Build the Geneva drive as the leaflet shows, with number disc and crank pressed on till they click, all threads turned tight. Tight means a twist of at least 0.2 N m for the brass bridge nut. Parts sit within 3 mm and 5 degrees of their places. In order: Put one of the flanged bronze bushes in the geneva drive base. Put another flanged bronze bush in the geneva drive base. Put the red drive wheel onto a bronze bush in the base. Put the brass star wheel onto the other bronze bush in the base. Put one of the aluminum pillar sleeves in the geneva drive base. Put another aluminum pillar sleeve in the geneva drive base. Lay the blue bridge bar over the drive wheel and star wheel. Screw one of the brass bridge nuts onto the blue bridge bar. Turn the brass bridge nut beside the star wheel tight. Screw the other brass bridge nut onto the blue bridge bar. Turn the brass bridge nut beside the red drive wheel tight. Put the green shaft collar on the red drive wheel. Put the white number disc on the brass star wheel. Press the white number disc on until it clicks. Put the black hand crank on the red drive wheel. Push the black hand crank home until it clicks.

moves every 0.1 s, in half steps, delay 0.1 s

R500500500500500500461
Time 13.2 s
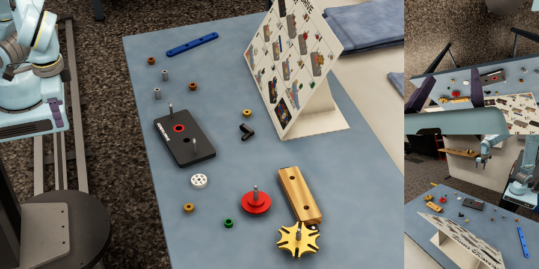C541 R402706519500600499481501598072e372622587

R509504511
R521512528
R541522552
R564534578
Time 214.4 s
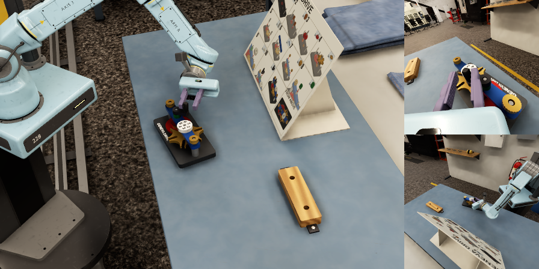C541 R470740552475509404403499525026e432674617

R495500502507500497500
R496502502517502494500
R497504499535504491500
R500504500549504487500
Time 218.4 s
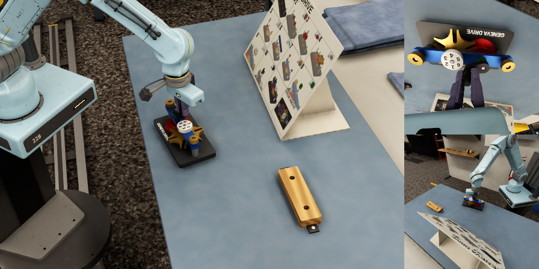C541 R469744551500600499439501579012e405643563

R492502497501562502500
R490500498500560500500
R489500500500562500500
R489502500500562500500
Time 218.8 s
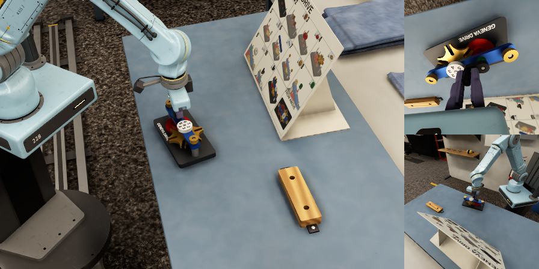C541 R467743550500600500482500598012e406642567

R490502502500560500500
R491500504500560500500
R491502504501562502500
R492502506503560501500
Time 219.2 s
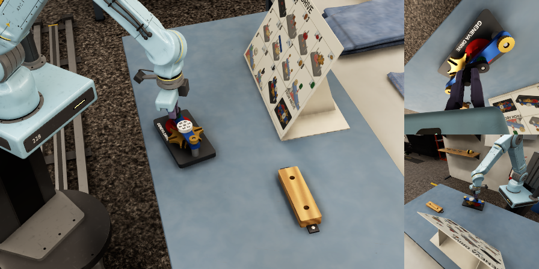C541 R465743550500600499529501596012e406640571

R493502508500560500500
R491500509500562500500
R493502510500560500500
R494502511500560500500
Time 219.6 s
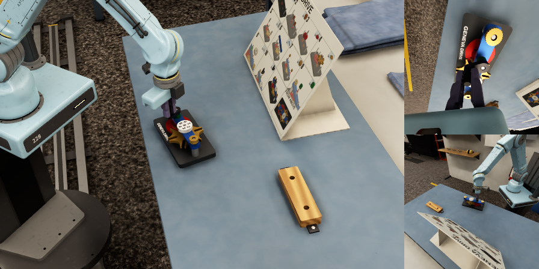C541 R463743551500600500569500572012e406639576

R496500511500556500500
R498502510502544499500
R499502507502528499500
R500502504500514500500
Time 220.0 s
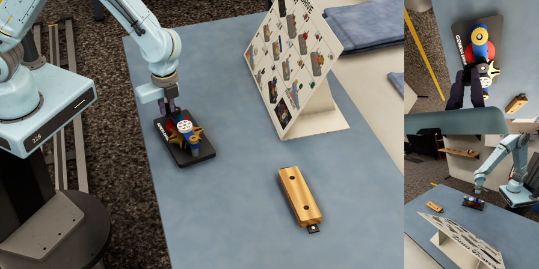C541 R461743552501600499591500542012e406639581

hold
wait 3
R503504501
R501508502
R501514502
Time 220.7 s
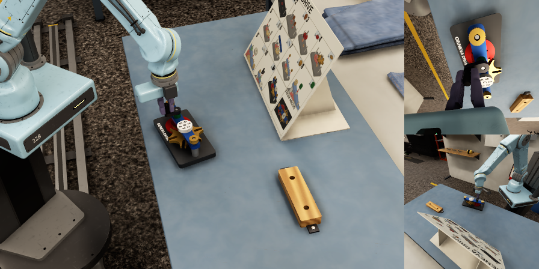C541 R461743553500600499593500538012e407639582

R500522500
R500528500501500502500
R500532500
R500532500
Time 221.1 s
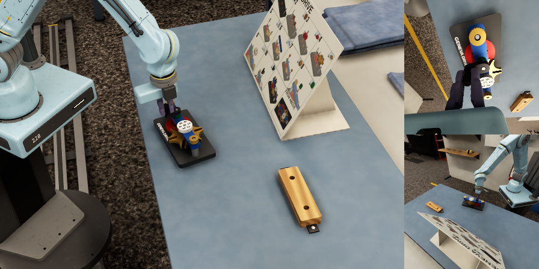C541 R461744553502600500593498537013e407639581

hold
hold
R500524500
R500512500
R500502500
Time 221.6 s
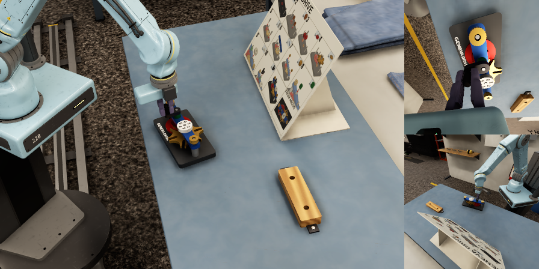C541 R461744552502600500593498537012e407639581

R500496500
R501492502
R500490500
R500494500
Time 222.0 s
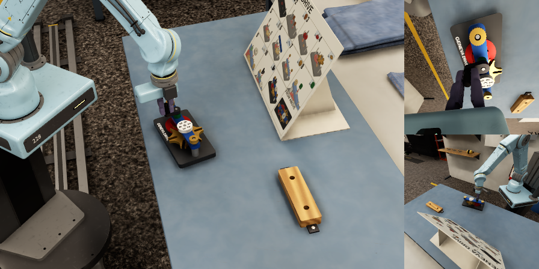C541 R461744553500600499593500538012e406639581

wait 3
R500498500
R500500500
R500502500
R500502500
R500502500
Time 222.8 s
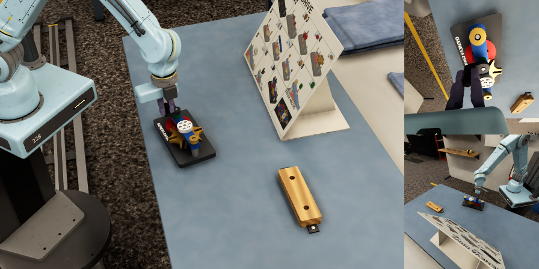C541 R461744553500600500593500538012e407639581

hold
hold
hold
R500500500502500499510
R500500500502500499506
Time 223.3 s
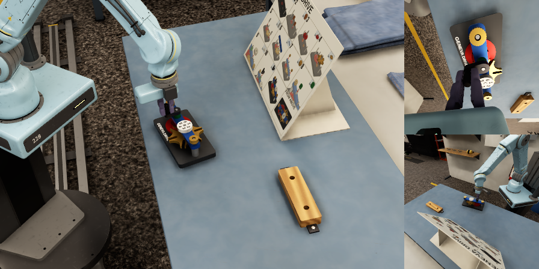C541 R461744553500600500593500538012e407639581

R500500500500500500500
hold
R500496500
R500492500
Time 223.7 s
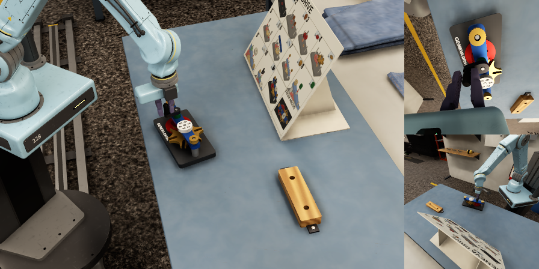C541 R461744553501600500593500538019e407639581

R501478502
R501458502
R500450500
R500460500
